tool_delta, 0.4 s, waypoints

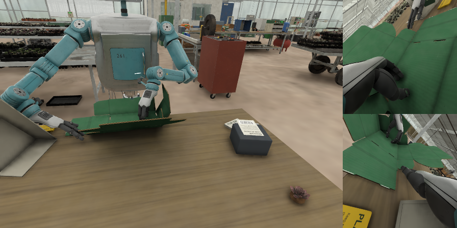R -444 469 587, 8 100 -1, 99 -9 -14, 29, tips 55 104 75, 27 143 97, 4 153 102. L -118 450 755, -3 100 1, 24 0 97, 34, tips 15 -21 124, 21 -70 125, 4 -71 124. Base. Camera 1287, 2 49 87, 100 -3 0

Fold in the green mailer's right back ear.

R498501501t500500500i500500501m500500500 L499501509500500500498t500497500i500500500m500499500 B500500500
